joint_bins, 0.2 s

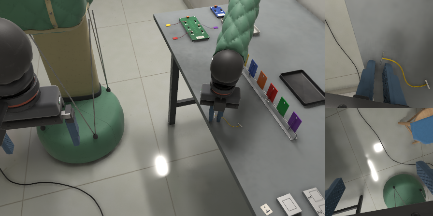R joints 94 9 -79 72 -90 101 -117, 872 133 258, 0 0 -100, 0 -100 0, 110. L joints -47 111 25 107 96 -63 11, 667 568 12, 0 0 -100, 31 95 0, 13. Torso joints 584. Camera 1208 295 695, -66 12 -74, 17 99 2

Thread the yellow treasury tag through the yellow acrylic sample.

128 128 128 128 128 128 128 255 128 128 128 128 128 128 128 1 128
